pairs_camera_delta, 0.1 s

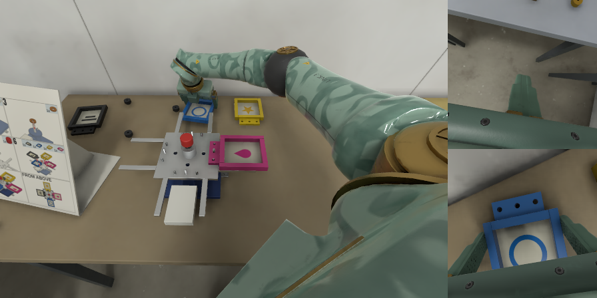R -86 -173 764, 8 29 95, 98 15 -13, 103. L -562 387 89, -43 58 70, 4 -76 65, 0. Base. Head -43 49. Camera 491, 0 -65 -76

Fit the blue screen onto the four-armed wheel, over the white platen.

R: position x=+0 y=-28 z=-37 grip=-8 | L: position x=+0 y=+0 z=+0 grip=+1 | base forward=+0 left=+0 turn_left=+0.0 | head pan=+0.1 tilt=+0.0
